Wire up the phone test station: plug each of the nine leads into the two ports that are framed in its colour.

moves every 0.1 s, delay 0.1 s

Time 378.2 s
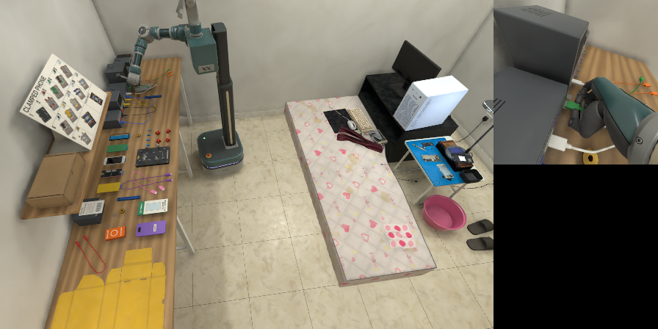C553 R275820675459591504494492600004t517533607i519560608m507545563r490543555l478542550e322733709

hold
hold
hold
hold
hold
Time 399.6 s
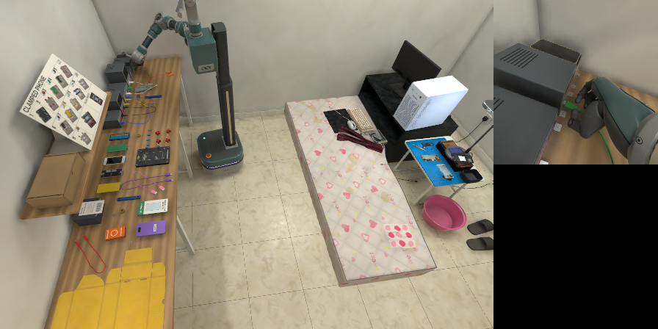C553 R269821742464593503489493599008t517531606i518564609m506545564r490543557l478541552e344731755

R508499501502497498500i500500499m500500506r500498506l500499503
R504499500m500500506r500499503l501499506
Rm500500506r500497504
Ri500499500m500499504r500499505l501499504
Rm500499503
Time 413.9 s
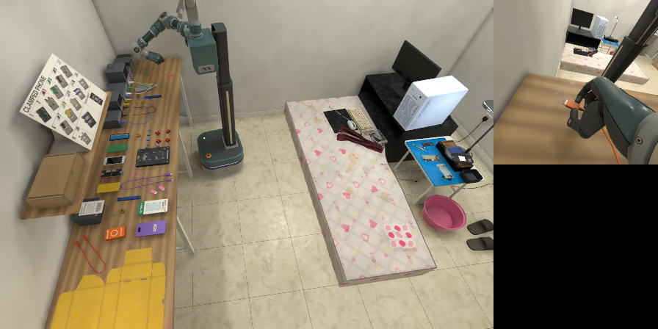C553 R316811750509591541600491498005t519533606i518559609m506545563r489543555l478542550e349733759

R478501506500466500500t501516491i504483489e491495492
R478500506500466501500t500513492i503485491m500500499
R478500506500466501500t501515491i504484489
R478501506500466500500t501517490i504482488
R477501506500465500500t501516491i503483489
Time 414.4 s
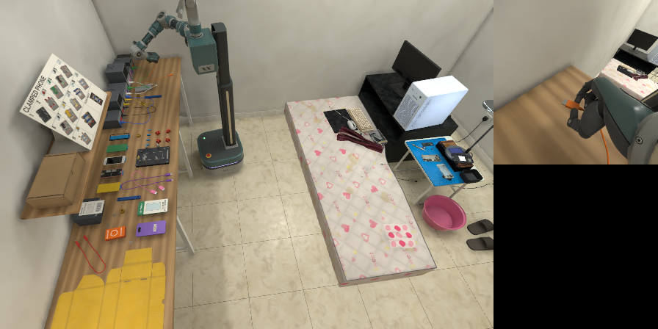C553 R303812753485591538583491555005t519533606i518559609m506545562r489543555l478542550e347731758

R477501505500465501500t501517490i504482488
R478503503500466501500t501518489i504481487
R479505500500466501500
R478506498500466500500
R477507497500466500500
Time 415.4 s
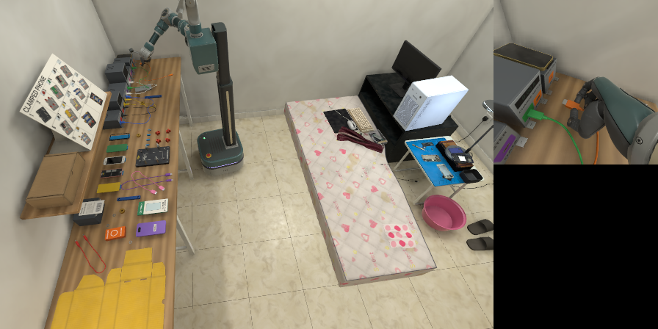C553 R278819752460592504491491599004t519533606i519559609m506545562r489543555l478542550e354730763

R490503498t501516490i503483489
Rt500512493i502487492
Rt500508496i501491495
hold
hold
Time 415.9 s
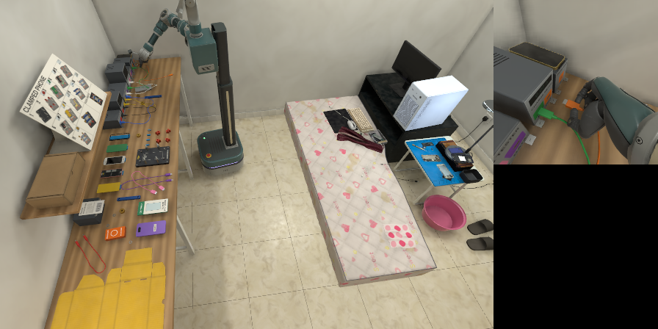C553 R275820751460591503488491599005t519533606i518559609m506545562r489543555l478542550e353730762

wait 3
R497499499498499500500
R494500499495498500500
R489500499492497501500
R487500498491496501500
R488500498491496501500
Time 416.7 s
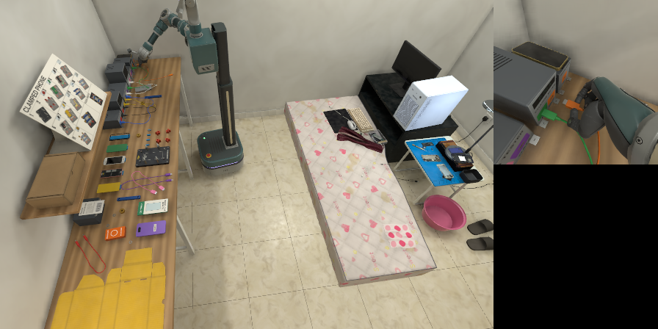C553 R271820751459591494485499599005t519533606i518559609m506545562r489543555l478542550e353730763

R492500498493497500500
R497500499
hold
R501499499500500501500
hold
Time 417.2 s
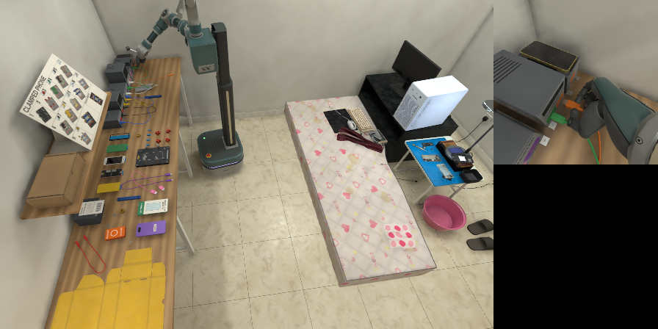C553 R268821750460590486481507598005t519533606i518559609m506545562r489543555l478542550e354730763

hold
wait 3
R500499500500501499500
R498499499
R496498498500501499500
R495498498501502500500
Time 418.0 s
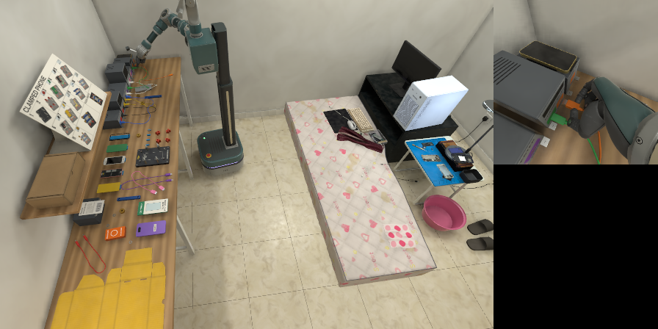C553 R267821750460591486482507598005t519533606i518559609m506545562r489543555l478542550e353730762

R496498498501503500500
R498499498500503500500
Rt500510494i502489494m500500501
R499499499t501512493i503487493
Rt501514492i503485491
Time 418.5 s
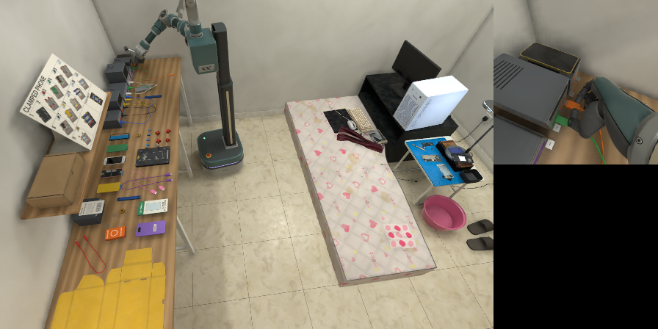C553 R266821750460591488486507599005t518533606i518560609m506545562r489543555l478542550e351730761

Rt502515491i503483490
Rt502516490i501482488
Rt503517490i502481488
Ri503481487
hold
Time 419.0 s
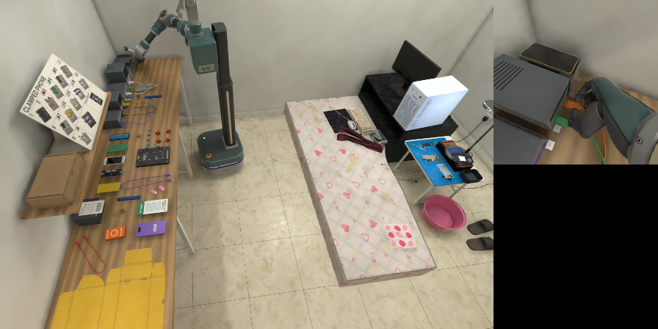C553 R266821750460591488486507599004t518534606i518560609m506545563r489543555l478542550e351730761

hold
hold
hold
hold
R498499498501501500500t503521487i505478485
R495499497502502500500t504525482i506474480
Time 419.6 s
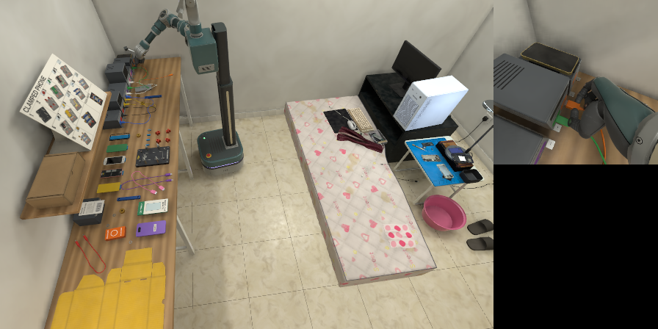C553 R266821750460591489487506599004t518534606i518560609m506545563r489543555l478542550e350730760

R494498497503503500500t504526481i506474479
R493498497502503501500t505528480i507472478
R494498496501502501500t505526482
hold
hold
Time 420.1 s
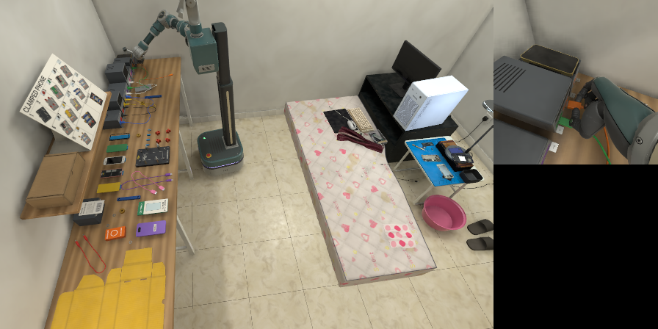C553 R265821750459591493491504600003t516535605i518561609m506545563r489543555l478542550e348731758

hold
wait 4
R499499499t504514492i504483490
R501499500t500499500i500499500
Ri500501500
R501499499t500498500i500502500
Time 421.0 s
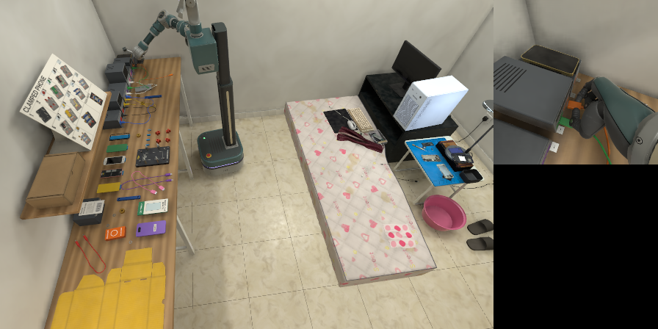C553 R264821750459591493490504599004t516535605i518561610m506545563r489543555l478542550e348731758

R505499500499499498500t500498500i500502500
R511500501498498495500t500497500i500502499
R514500502497498494500t500496500i500503499
R514499502496498494500t501498500m500499503r500499502l500499501
Rt501499501i500500499m500499507r501496503l501498505
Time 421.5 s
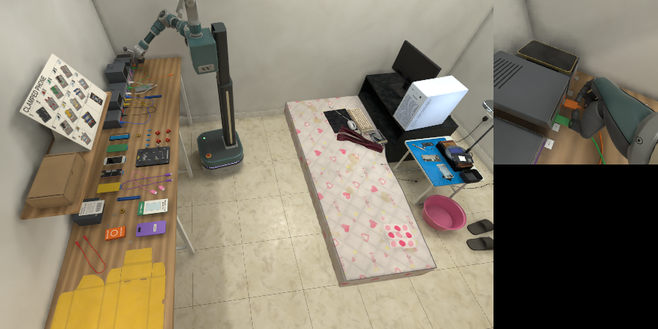C553 R268821750465593489489508599010t516531605i518565609m506545563r489543556l478542550e351730761

R504499499t501500501m500498507r500499505l501499504
Rt501500501m500500506r500499504l501498504
R501499499m500500505r500500507l501499504
Ri500499500l501499504
Rl500500503
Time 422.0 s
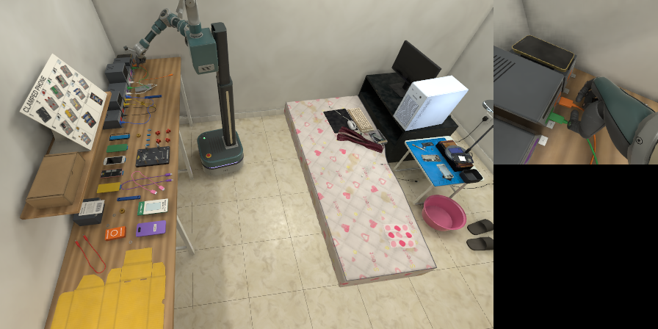C553 R270821750467594487488510599009t517530606i518565608m506543573r490540564l479539558e352730762

Rt500502501i500497500m500500501l500500502
R501500500499499498500t501504499i501496498m500501500
R501501500498499495500t500501500i500498499m500500501
R500502500497499493500t500501499i500497499m499500500
R500502500497499494500t501505498i501494498m500500498r500500498l500501498
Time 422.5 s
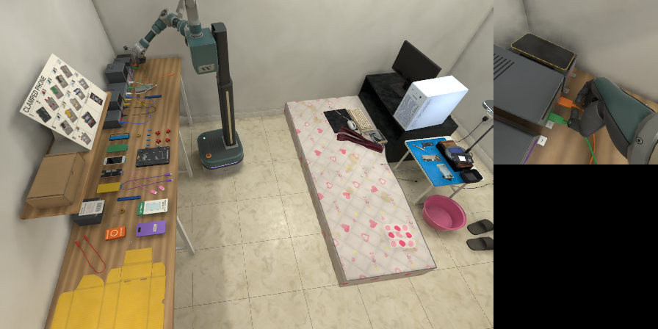C553 R270822751471595485488512599005t518533606i518561607m506544574r490540566l479539559e351730761

Rt500499500i500499500m500501500r500500501l501500500
R501499499500500499500t500499501i500502501m500500501r500500501
Rl500500501
R501499499t500503501i500496501
Rt500504500i500495500
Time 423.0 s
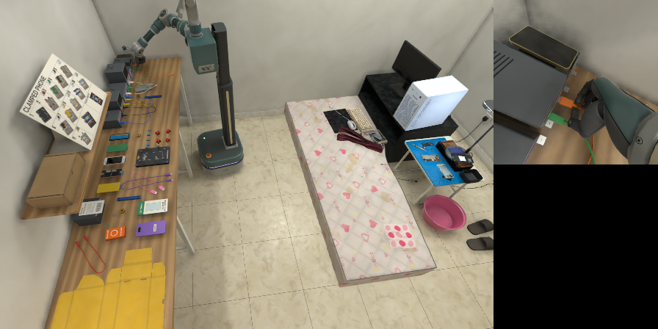C553 R270822751476596483488515598005t518533606i518561608m506543574r490540566l479539559e351730761

Rt500504500i500495500
Rt500503500i501495500
Ri501495500
Rt500497500i500499500
Rt501505497i501494496m500500499r500500499l501500499
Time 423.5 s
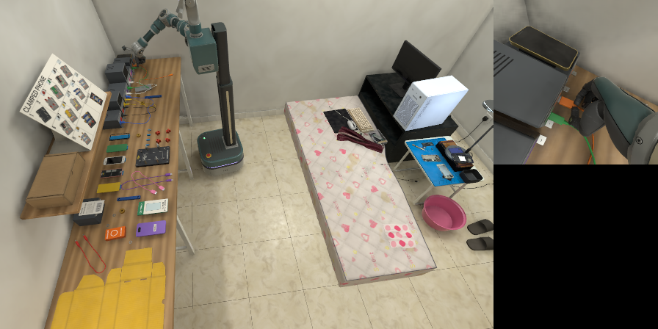C553 R270822751476596483488515598000t518537607i519554609m506543574r490540566l478539559e351730761

Rt501512493i502488492m500500497r500500497l501500497
Rt502517490i503484489
Ri503485490m500500497r500500497
Rm500500497r500500497l501500498
Rm500500497l501500498
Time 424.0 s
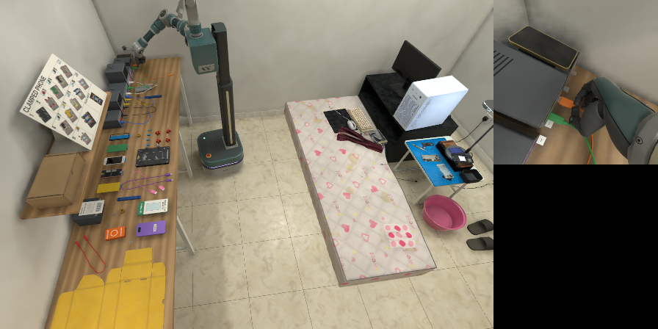C553 R270822751476595483488515598000t518538605i519552607m506543570r490540562l479539556e351730761

Rm500500497r500500497l500500498
Rm500500497r500500497l500500498
hold
R500498498m500500497r500501497l500501498
R498497497500501500500
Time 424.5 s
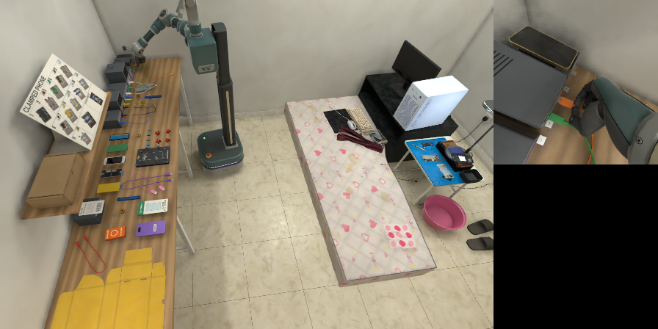C553 R270822751476595483488515598000t518538605i519552607m506543566r490540559l479539553e351730760

R495497496500503500500e492499493
R493497496500504500500m500501498r499501499l500501499e490498491
R491497495500503500500
R490497494500503500500
R490497494m500501499r500501499l500501499
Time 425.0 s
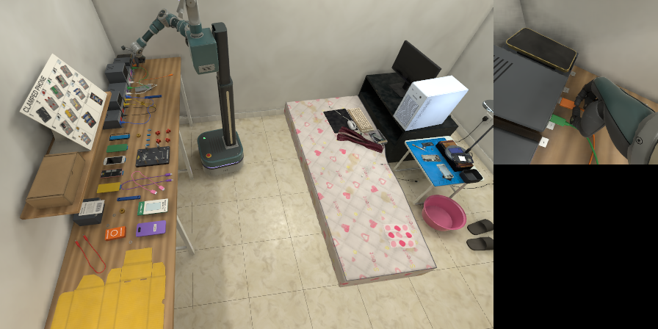C553 R269822751476596485494514599000t516539605i519552607m506544563r490541557l478541552e348729758

R491497494499501501500
hold
hold
hold
R496498497t504513493i503487492m500500501l500499501
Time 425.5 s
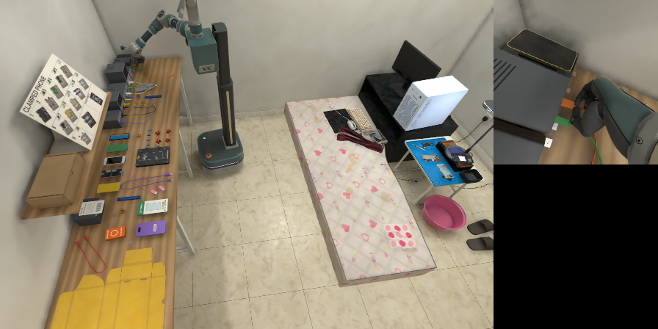C553 R268822750475596485496515599000t516539605i519552607m506545562r490542556l478542551e347729757

R499499498t503507496i501495496m500499505r500499504l501498502
R500499499t502499500i500503500m500499509r500498508l501499505
R500499499t502496501i499506501m500499507l501498505
R500499500i499506501m500500503
Rt501496501i499505501m500500502r500500502l500500502
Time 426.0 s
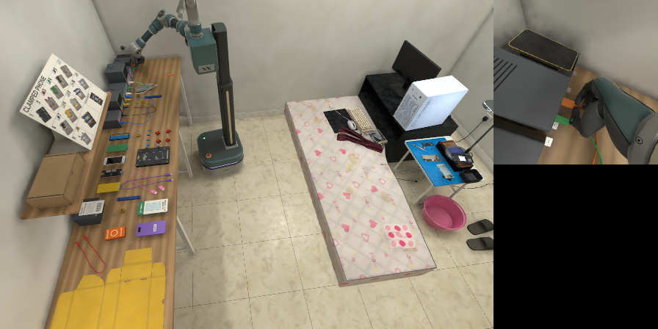C553 R268822750475595484495515599000t516536605i518558608m506544570r490540564l479539556e348729758

R501499499t502497501m500500502r500500502l500500502
Rt503497502i500500499r500500502
R501498499501500500500t503494502i500502500m500500502l500500502
R502496499503500500500t502489502i499506500m500500502
R503492498506500500500t502489501
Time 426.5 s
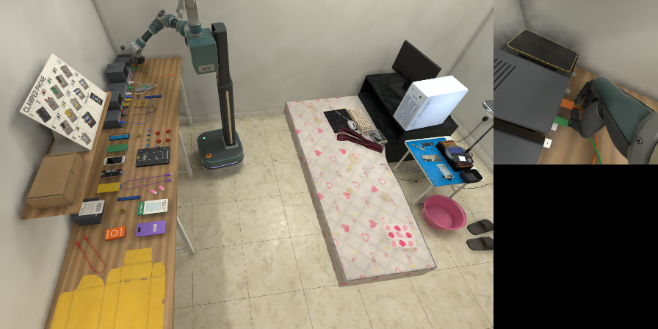C553 R268821750475596486495513599008t518530607i518562608m506544573r490540566l478540559e348729758

R508486499509500501500t501493500
R515480501510501501500t499502499i500501500e508499507
R523476501509505500500l501499500e510499509
R527476498508510500500i500499500
R528480494505518501500i500498499
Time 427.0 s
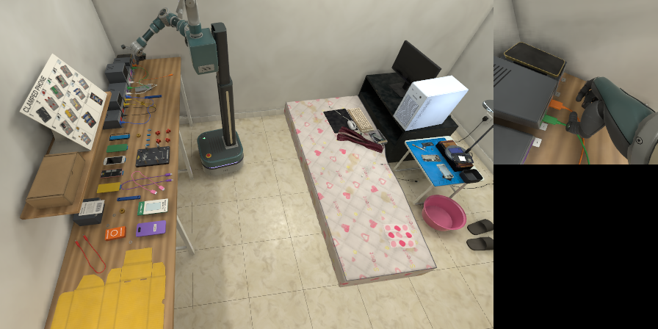C553 R276811751474596502501498600013t518527606i517566608m506544574r490540566l479539559e351727761

R529486491503525501500t500504499i501495498m500500499r500500499l500500499
R529491489502530501500t500500499i500499500m500500501r500501500l500500501
R529495488501533501500t500504499i501496499m500500499r500500499l500500499
R528497487501535500500t500500501i500502501m500500501r500500501l500500501
R528498487502536500500t500500501
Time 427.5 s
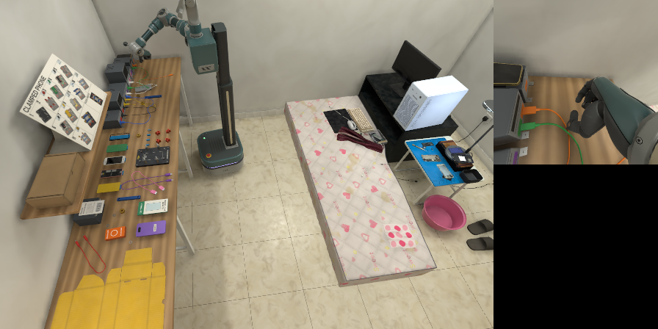C553 R290806746476595519551495586008t517530606i518562607m506544573r490540566l479539559e348728758

R528500486502536500500
R528500487502536500500
R528500487502536500500e492504492
R527500487502536500500
R527500487502536500500
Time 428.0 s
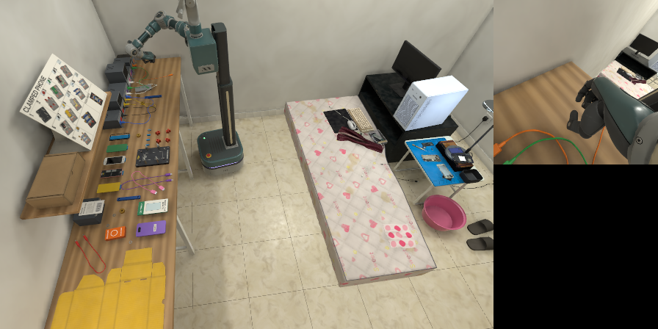C553 R304806740492594534591493540010t517529606i518565608m506544574r490540566l479539560e344730754

R527500488502536499500
R527500488501535499500
R527500488501535499500
R527500488502535499500
R526502489502536499500
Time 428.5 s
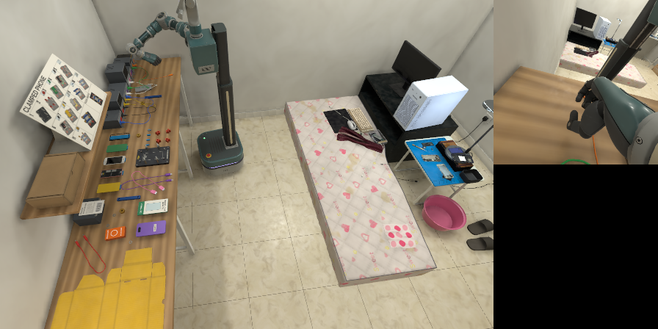C553 R318806735515592536598492480010t517529606i518565608m506544574r490540566l479539560e347733757

R524505490501535499500e516500514
R523509491501535499500
R522514491502535499500
R522518491502534499500
R520517492501529499500
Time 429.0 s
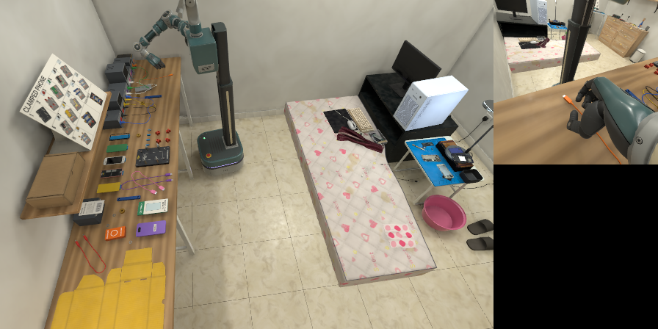C553 R330812729535591524568493427010t517529606i518565608m506544574r490540566l479539560e357733765

R518515493500523499500
R515512494500515500500
R511509495500509500500
R506505498
R503501499500501500500
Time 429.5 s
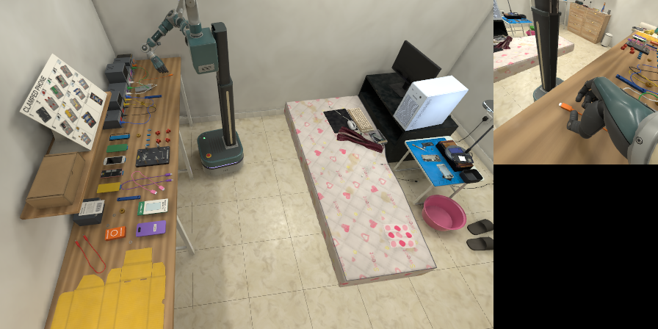C553 R337818726541590515547493412010t517529606i518565608m506544574r490540566l479539560e363734769

hold
hold
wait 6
R504505498500501500500
R508510498500502500500
R511517498500503500500
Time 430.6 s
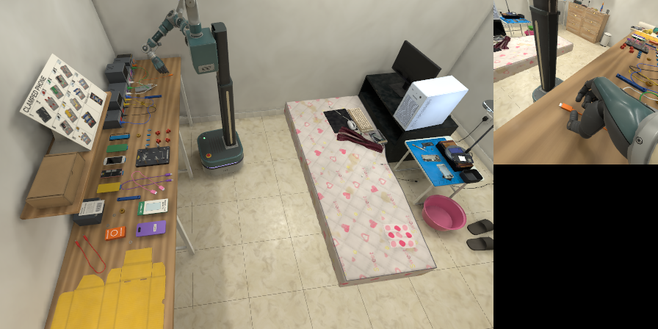C553 R338820726541590514546493411010t517529606i518565608m506544574r490540566l479539560e363734769

R511519498500503501500
R508518498
R504514499
R502510500
R501506500500500500500
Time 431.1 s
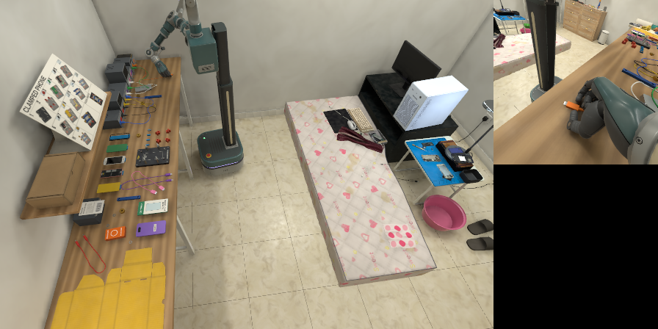C553 R341828726541590513544494410010t518530605i518565608m506544574r490540566l479539560e362736768

hold
R502503499t499504501i500495500
hold
Ri500495500
Ri500495500
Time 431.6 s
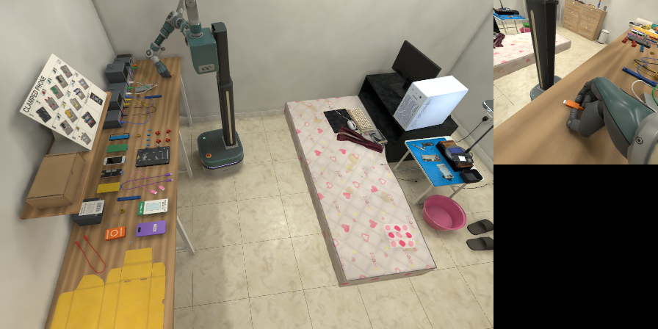C553 R340828726541590513544494410005t519533605i518560608m506544574r490540566l479539560e362737768

Rt498502501i501495500
Rt498499501i500499499
Rt499503499i501496497m500500499r500500498l500500499
Rt500508496i502491494m500500497r500500497l501500497
Rt500512495i503488493
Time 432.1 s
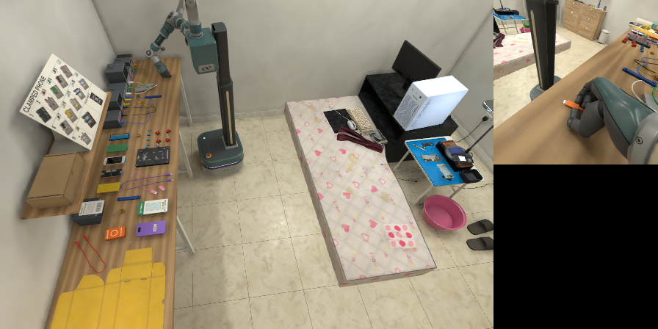C553 R340828726541590513544494410002t520534605i519558607m506544573r490540565l479539559e362737768

Ri502488493m500500497r500500497l501501497
Rt499512495i500486493m500500497r500500497l501500497
Rt500512495m500500497r500500497
Rm500500497r500500497l500500498
hold
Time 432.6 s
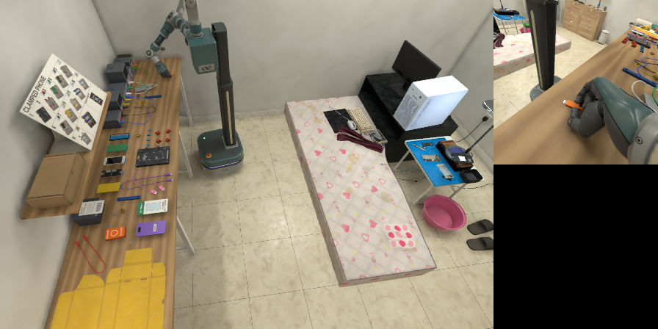C553 R341828725541590513544493410002t519534605i518558608m507544568r490540560l479539554e362737768

Rm500500497r500501497l500500498
hold
Rt500513494i503485491m500500497l500501498
R502501500t501517491i504482488m500500497r499501498
R502498500m500501498
R501491500r500501499l500501499
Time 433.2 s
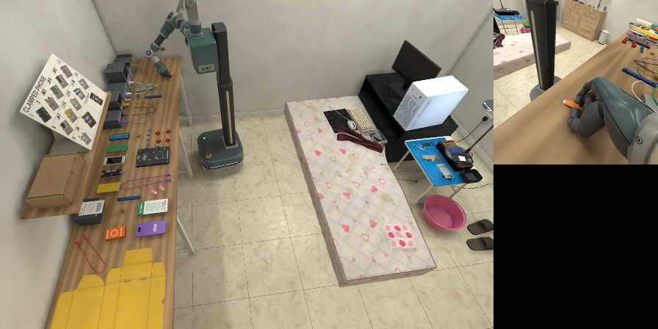C553 R341828725541590513544493410002t520534606i518558608m507544563r490541557l479540552e362737768

R501483501500499500500m500501499r500502499
R500477504500495500500t500513493i503486492l500501499
R499476508500490500500t500509495i502491495m500501498r500501499l500501499
R496478514500482500500t500508495m500500499
R495481520500475500500
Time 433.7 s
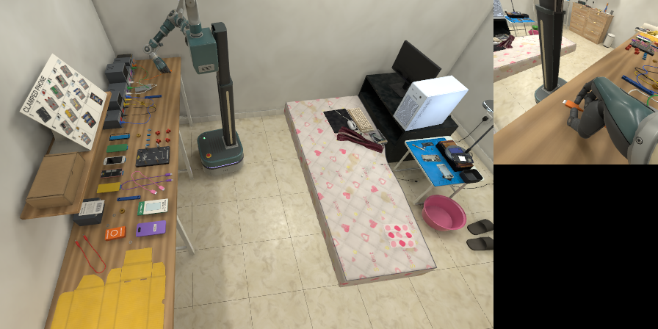C553 R339817730538590520559493420003t520534606i519557608m507545562r490543555l478542550e364734770

R494485525500469500500t500511494i502489493m500500501
R495488529500466500500t500512493i502487492l500500501e489496494
R493490529501465500500t500514492i502486491
R490491528501464500500t501516491i503484490
R487494527501464499500t501518489i502482488
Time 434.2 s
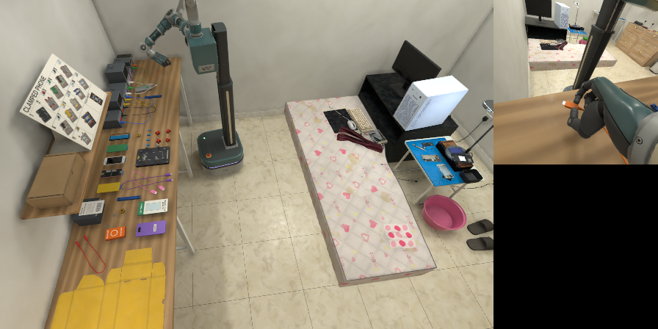C553 R335812744523591536592493461003t519534606i520557608m506545562r490543555l478542551e360732767

R483496526500464500500t502518489
R480497524500464500500
R479498523501464500500
R478498523501464500500
R477498524500464500500
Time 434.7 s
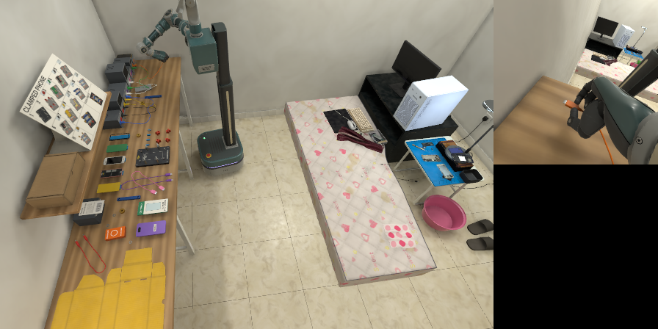C553 R323810757499591542597491522003t519534606i518557609m506545563r490543555l478542551e359732766

R477499522500464500500
R476500520500464501500
R473502516500464501500
R472503513501464500500
R470505509501464500500
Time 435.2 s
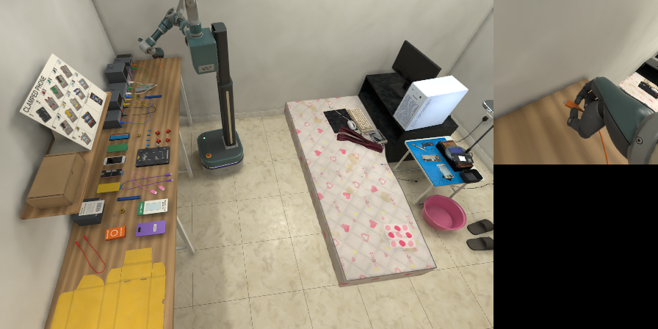C553 R309811767475591533566491575003t519534606i518557609m506545563r490543555l478542551e363731769

R469506507500464501500
R468507506499464501500
R469507505500464500500
R466507503500467500500
R462509501500471501500e496499499
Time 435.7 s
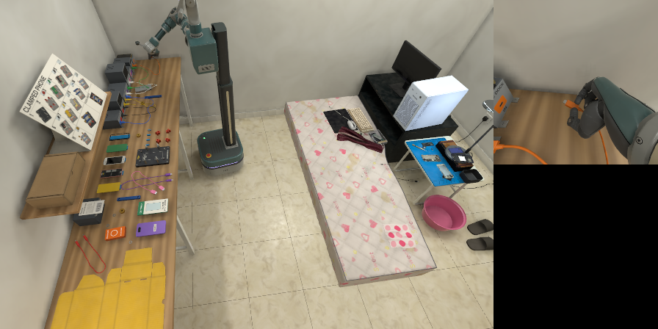C553 R292815770462592513511491599003t519534606i518557609m506545563r490543555l478542551e368731772

R460510499500478501500e487499493
R461510498500485501500
R469509497499492501500
R477507497
R487503498i504483488
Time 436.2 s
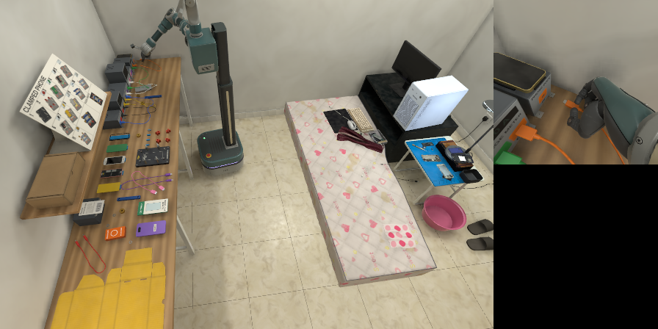C553 R274820769460592503488491599003t519534606i518557609m506545563r490543555l478542551e360732767

Rt501514492i503487492l501500499
Rt500509495i502491495m500500499r499501499
Ri502492495r499501500
hold
Rm500500501
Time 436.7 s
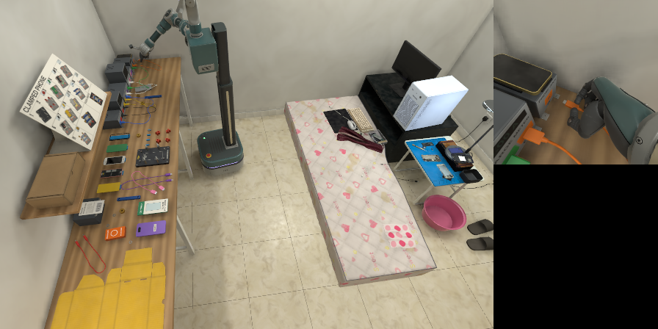C553 R272820769460592503488492599003t519534606i519558609m507545562r490544555l478542550e359732767

hold
hold
R495499498499497500500
R489500498498495499500
R485500497497494499500
R486500497497495500500
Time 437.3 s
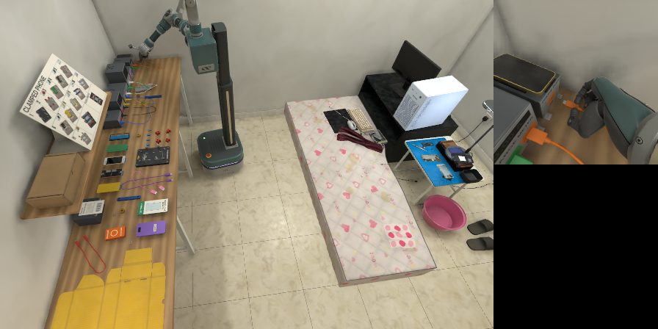C553 R269820769461592499484494598003t519534606i519558608m506545563r489544556l478542550e357732766

R492499498498496500500
R498499499
hold
hold
hold
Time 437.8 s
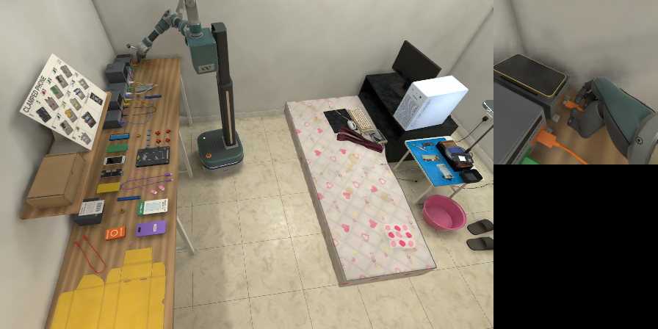C553 R266821768461592495479496598003t519534606i519558608m506545563r489544556l478542550e357732765

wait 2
R500499499500501501500
R498499499500502501500
R496499499500503501500
R495499499500503501500
R496499498500503501500
R497498497500503500500
